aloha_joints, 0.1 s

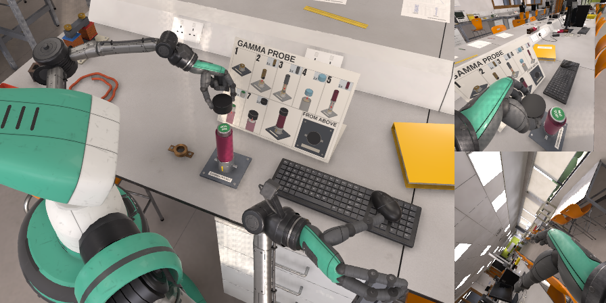R joints 30 42 1 139 134 101 -58, 391 -454 438, 83 -54 17, -56 -82 10, 96, tips 15 -12 123, 21 106 124, 4 106 125, -13 107 122, -28 104 102. L joints 119 74 -103 114 107 -48 39, 483 167 234, -9 -55 -83, -98 18 -1, 34, tips 15 -13 124, 14 -79 125, 6 -45 63, -10 -43 56, -22 -41 51. Torso joints 294. Base. Camera 52 -539 1019, 33 53 -78, 83 -56 -4
[2.075, 1.288, -1.803, 1.995, 1.861, -0.842, 0.689, 0.36, 0.015, -0.013, 0.124, 0.014, -0.079, 0.125, 0.006, -0.045, 0.063, -0.010, -0.043, 0.056, -0.022, -0.041, 0.051, 0.518, 0.740, 0.014, 2.433, 2.338, 1.772, -1.019, 1.00, 0.015, -0.012, 0.123, 0.021, 0.106, 0.124, 0.004, 0.106, 0.125, -0.013, 0.107, 0.122, -0.028, 0.104, 0.102, 0.294, 0.000, 0.000, 0.000]

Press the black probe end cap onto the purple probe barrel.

[2.074, 1.260, -1.791, 1.991, 1.862, -0.840, 0.712, 0.20, 0.017, -0.043, 0.118, 0.018, -0.049, 0.118, 0.006, -0.044, 0.063, -0.010, -0.043, 0.056, -0.021, -0.041, 0.052, 0.517, 0.740, 0.015, 2.434, 2.338, 1.771, -1.019, 1.00, 0.015, -0.012, 0.123, 0.021, 0.106, 0.124, 0.004, 0.106, 0.125, -0.013, 0.107, 0.122, -0.028, 0.104, 0.102, 0.294, 0.000, 0.000, 0.000]
